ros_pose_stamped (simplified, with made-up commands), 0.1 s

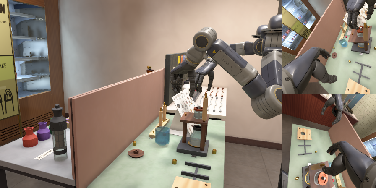R 360 132 358, 0 2 -100, 62 79 1, 51, tips 15 14 124, 24 80 125, 6 80 125, -10 40 66, -21 39 60. L 418 369 383, 0 0 -100, -77 64 0, 72, tips 16 -3 124, 24 -90 126, 7 -90 125, -10 -40 66, -21 -39 59. Base. Camera 263 1254 559, 35 -91 -21, -93 -36 1
right_pose: {position: {x: 0.3597, y: 0.1322, z: 0.3580}, orientation: {x: -0.328, y: -0.945, z: -0.007, w: 0.003}}
right_gripper: {position: 0.0506}
right_thumb: {thumb_x: 0.0145, thumb_y: 0.0141, thumb_z: 0.1241}
right_index: {index_x: 0.0236, index_y: 0.0796, index_z: 0.1253}
right_middle: {middle_x: 0.0058, middle_y: 0.0797, middle_z: 0.1247}
right_ring: {ring_x: -0.0098, ring_y: 0.0402, ring_z: 0.0659}
right_little: {little_x: -0.0214, little_y: 0.0389, little_z: 0.0596}
left_pose: {position: {x: 0.4183, y: 0.3687, z: 0.3828}, orientation: {x: 0.423, y: -0.906, z: 0.001, w: 0.002}}
left_gripper: {position: 0.0718}
left_thumb: {thumb_x: 0.0155, thumb_y: -0.0032, thumb_z: 0.1244}
left_index: {index_x: 0.0238, index_y: -0.0901, index_z: 0.1258}
left_middle: {middle_x: 0.0067, middle_y: -0.0899, middle_z: 0.1250}
left_ring: {ring_x: -0.0099, ring_y: -0.0401, ring_z: 0.0663}
left_little: {little_x: -0.0211, little_y: -0.0394, little_z: 0.0592}
base: {forward: 0.0000, left: 0.0000, turn_left: 0.000}

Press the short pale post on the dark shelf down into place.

right_pose: {position: {x: 0.3696, y: 0.1441, z: 0.3561}, orientation: {x: -0.328, y: -0.945, z: 0.000, w: 0.000}}
right_gripper: {position: 0.0501}
right_thumb: {thumb_x: 0.0146, thumb_y: 0.0142, thumb_z: 0.1241}
right_index: {index_x: 0.0235, index_y: 0.0798, index_z: 0.1253}
right_middle: {middle_x: 0.0057, middle_y: 0.0798, middle_z: 0.1247}
right_ring: {ring_x: -0.0099, ring_y: 0.0402, ring_z: 0.0658}
right_little: {little_x: -0.0212, little_y: 0.0389, little_z: 0.0596}
left_pose: {position: {x: 0.4187, y: 0.3692, z: 0.3825}, orientation: {x: 0.423, y: -0.906, z: 0.000, w: 0.002}}
left_gripper: {position: 0.0717}
left_thumb: {thumb_x: 0.0156, thumb_y: -0.0039, thumb_z: 0.1244}
left_index: {index_x: 0.0238, index_y: -0.0898, index_z: 0.1258}
left_middle: {middle_x: 0.0067, middle_y: -0.0895, middle_z: 0.1250}
left_ring: {ring_x: -0.0100, ring_y: -0.0401, ring_z: 0.0663}
left_little: {little_x: -0.0208, little_y: -0.0395, little_z: 0.0592}
